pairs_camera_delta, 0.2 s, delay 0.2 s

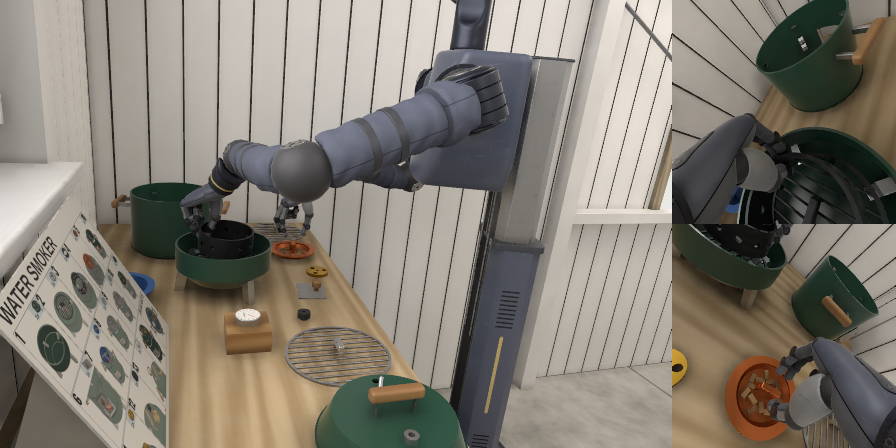R -115 20 1364, -8 95 30, -96 0 -27, 35, tips 15 22 124, 23 72 126, 7 72 125, -10 40 66, -21 39 60. L -299 24 1130, -8 95 30, 91 19 -37, 0, tips 15 -42 124, 22 -52 125, 7 -52 124, -10 -43 56, -22 -42 51. Base. Camera 1251, 8 -95 -30

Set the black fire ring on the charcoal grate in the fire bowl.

R: position x=+0 y=+0 z=+0 grip=-1 thumb thumb_x=+0 thumb_y=+0 thumb_z=+0 index index_x=+0 index_y=+0 index_z=+0 middle middle_x=+0 middle_y=+0 middle_z=+0 little little_x=+0 little_y=+0 little_z=+0 | L: position x=-3 y=+13 z=+1 rotation rx=+0.0 ry=-0.1 rz=+0.4 thumb thumb_x=+5 thumb_y=-36 thumb_z=-22 index index_x=-3 index_y=+19 index_z=-9 middle middle_x=-3 middle_y=+17 middle_z=-10 ring ring_x=+0 ring_y=+0 ring_z=+0 little little_x=+1 little_y=+1 little_z=+1 | base forward=+0 left=+0 turn_left=+0.0
